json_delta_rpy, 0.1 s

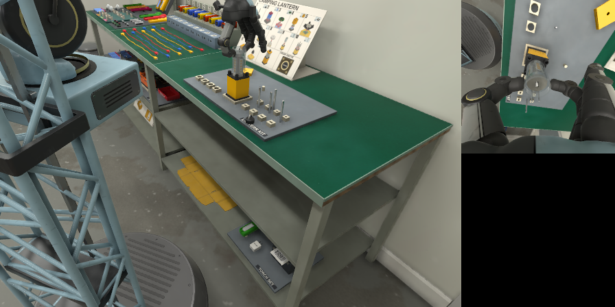R 602 -204 979, 5 -4 -100, 92 -38 6, 42, tips 0 -35 158, 30 101 174, 0 30 160, -30 94 176. Camera -335 -523 1288, 75 27 -60, 36 -93 2

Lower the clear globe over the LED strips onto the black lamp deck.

{"arm": {"position": {"x": 0.1, "y": 0.0, "z": -2.7}, "grip": 0.18}}
